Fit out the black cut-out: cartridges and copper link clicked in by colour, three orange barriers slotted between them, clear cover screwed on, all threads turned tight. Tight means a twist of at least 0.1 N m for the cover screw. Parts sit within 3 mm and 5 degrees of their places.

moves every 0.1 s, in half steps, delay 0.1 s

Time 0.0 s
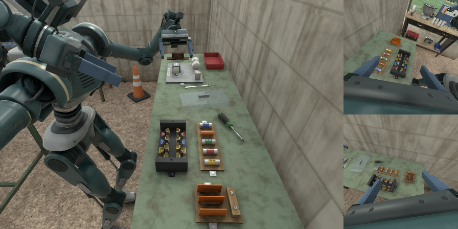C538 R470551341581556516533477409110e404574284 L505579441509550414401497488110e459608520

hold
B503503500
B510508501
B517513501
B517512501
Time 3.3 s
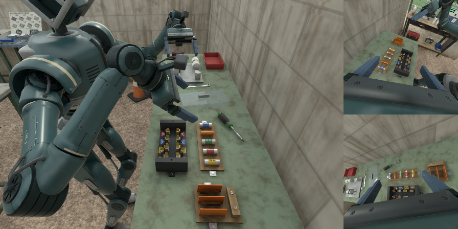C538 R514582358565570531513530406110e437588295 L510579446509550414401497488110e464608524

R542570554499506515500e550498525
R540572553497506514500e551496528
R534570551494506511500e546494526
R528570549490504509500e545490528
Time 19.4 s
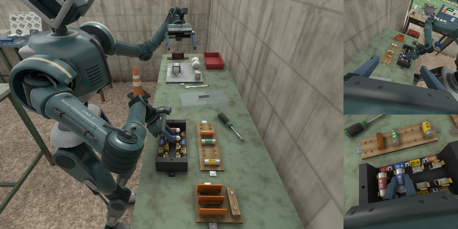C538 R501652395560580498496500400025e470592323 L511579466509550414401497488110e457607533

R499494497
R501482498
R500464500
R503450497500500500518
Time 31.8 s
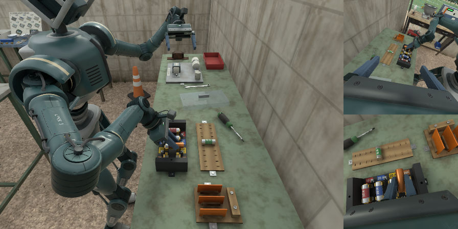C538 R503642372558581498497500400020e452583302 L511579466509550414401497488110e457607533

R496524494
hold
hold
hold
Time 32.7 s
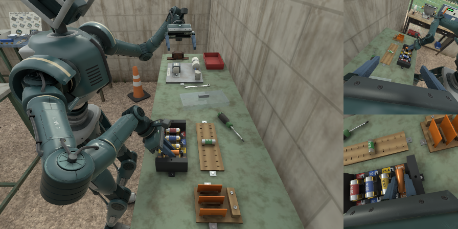C538 R500648370559581497496499400020e450585301 L511579466509550414401497488110e457607533

R500532500
R500530500
R500524500
R500522500
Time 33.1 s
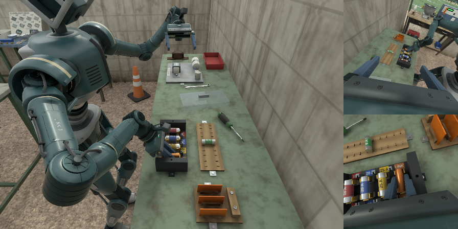C538 R501652370560580497496499400021e450587302 L510579466509550414401497488110e457607533

R498510499
R498498499
R498496499
hold
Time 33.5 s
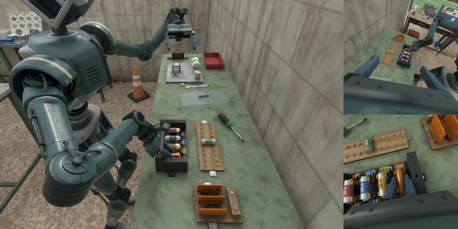C538 R501652370560580497496499400020e449588302 L511580466509550414401497488110e457607533

hold
hold
R500496500499500502510
R500496500500500500504
hold
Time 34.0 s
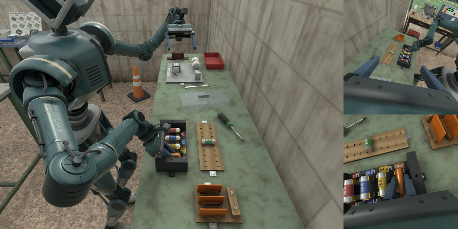C538 R501652370560580497497499400024e449587302 L511579466509550414401497488110e457607533

hold
R498496499
R500488500e504488501
R500474500
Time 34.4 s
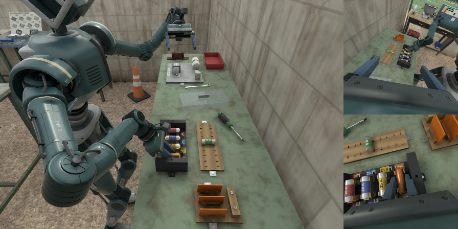C538 R500652370560580497497499400024e449587302 L511579466509550414401497488110e457607533

R500456500
R515450484499500502497
R541456458
R563472434501500503500
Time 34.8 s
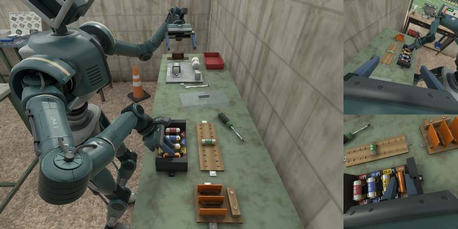C538 R501644369559580497496499400021e448583300 L511579466509550414401497488110e457607533

R575488421
R579496416501498503500
R580498417e484486492
R580498419e493484495
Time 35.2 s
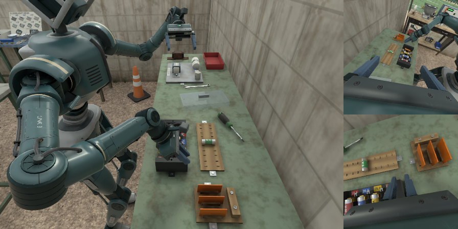C538 R516640353558582498497499400021e441579296 L511579466509550414401497488110e457607533

R578500418499500502500
R562508431
R537518458
R515524482
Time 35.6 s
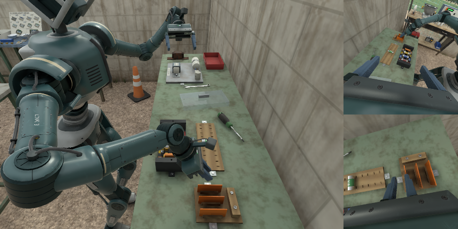C538 R531640337557582498497500400021e441577296 L511579466509550414401497488110e457607533

R504514495500500500500
hold
hold
R499500502
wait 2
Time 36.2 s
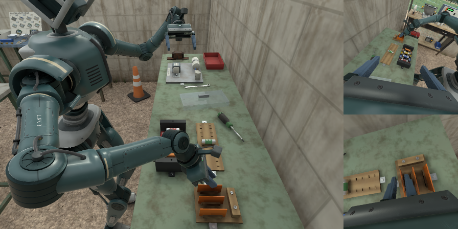C538 R533643335556583498497500400021e442578296 L511579466509550414401497488110e457607533

R496510500
R492520499
R492528499
R497524501
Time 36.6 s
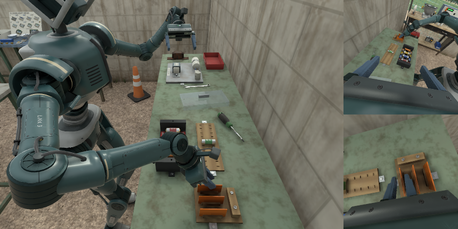C538 R532646335556583498497499400021e442578296 L511579466509550414401497488110e457607533

R499516502
R500506500
hold
R501500498501500498479
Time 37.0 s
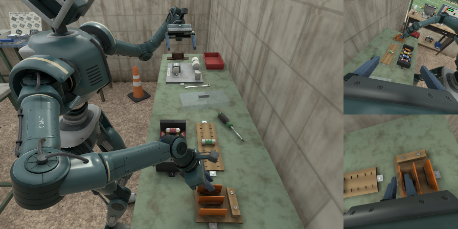C538 R532648335556582498497499400021e442580296 L511579466509550414401497488110e457607533

hold
R500500500
hold
hold
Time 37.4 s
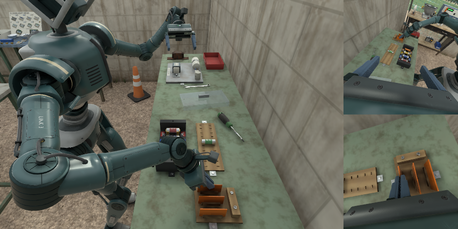C538 R532648335557582498497500400002e442580296 L511579466509550414401497488110e457607533

hold
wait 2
R500472500
R499442504
R491424524
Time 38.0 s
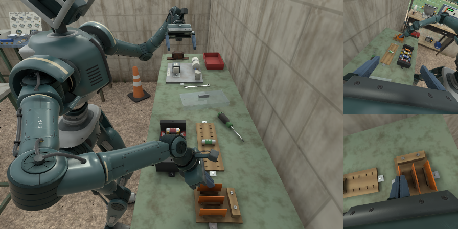C538 R532645335557582498497500400002e441579296 L511579466509550414401497488110e457607533

R478432547499502502500
R466456573e520486510
R460484590e532492516
R456500599e541500522
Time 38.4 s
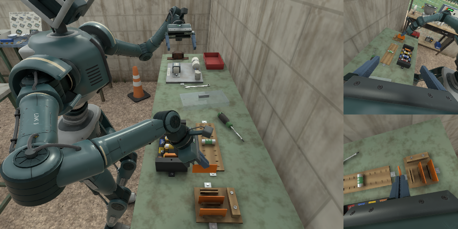C538 R527633346557582498496500400002e442576296 L511579466509550414401497488110e457607533

R454502600e548500527
R454500600500500500500
R454500598
R454500600
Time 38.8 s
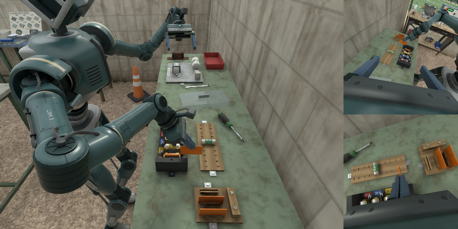C538 R517633367557582497496499400002e451575301 L511579466509550414401497488110e457607533

R454500598
R454500598
R454502598e570506580
R461510588498500499500
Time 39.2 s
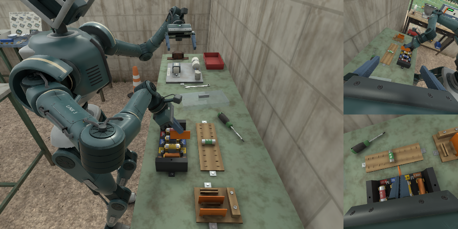C538 R508633388557582498496500400002e465578313 L511579466509550414401497488110e457607533

R468520573
R479528545
R490532520
R499522504
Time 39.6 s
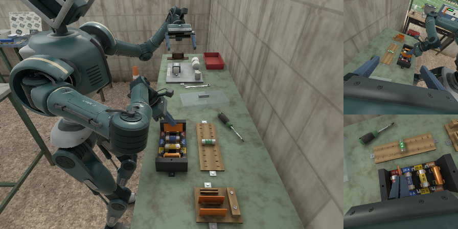C538 R502638401557582497496498400002e475581328 L511579466509550414401497488110e457607533

hold
R500500500
hold
hold
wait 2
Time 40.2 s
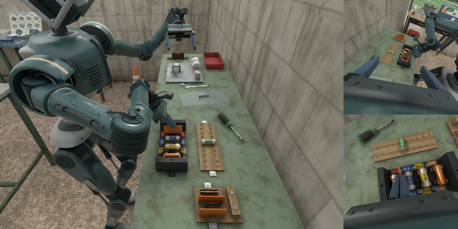C538 R502640401557582497496499400002e475583329 L511579466509550414401497488110e457607533

R499504502502500501500
R497510503
R497516501
R497516501
R500510500
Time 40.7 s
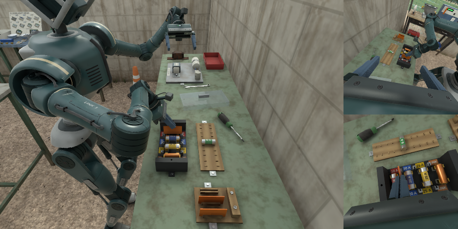C538 R502642401557582497496500400002e475584329 L511579466509550414401497488110e457607533

hold
hold
hold
R500510500
R500520500
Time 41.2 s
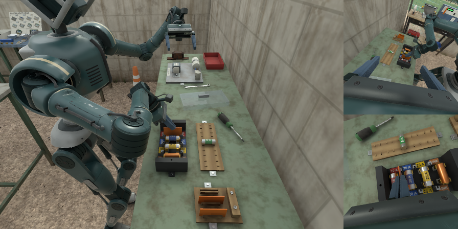C538 R502643401557582497496499400002e475585329 L511579466509550414401497488110e457607533

R497526501
R499524502
R500516500
hold
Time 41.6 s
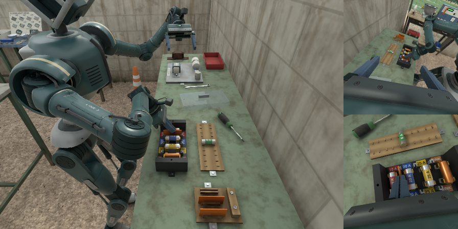C538 R502647401557582497496499400002e475588329 L511579466509550414401497488110e457607533

hold
R498504499499500502511
hold
hold
